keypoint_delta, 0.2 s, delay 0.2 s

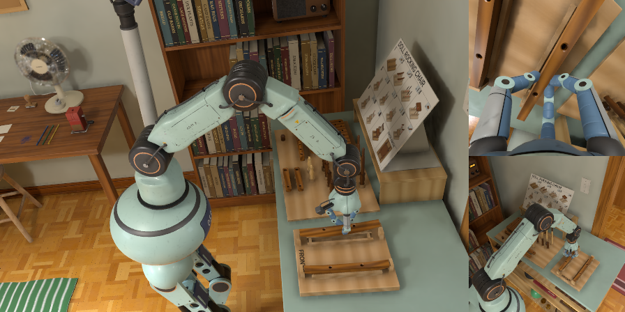R 178 1078 935, -3 100 -3, 2 3 100, 13, tips 0 -21 147, 9 8 143, -7 8 144. Base. Camera 1165, -9 63 77, 99 15 0

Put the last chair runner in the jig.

R505516507494499503494500478t500514494i498492498m503490497
